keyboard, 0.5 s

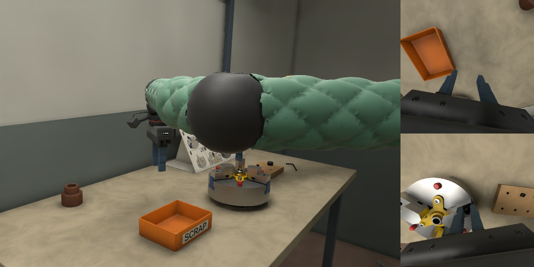R 156 327 1159, 0 100 1, 27 -1 96, 15. L -108 299 942, 0 100 0, -41 0 91, 46. Base. Camera 451, 1 21 98, 100 -5 0

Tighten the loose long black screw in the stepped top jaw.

R> r1 e2 x15
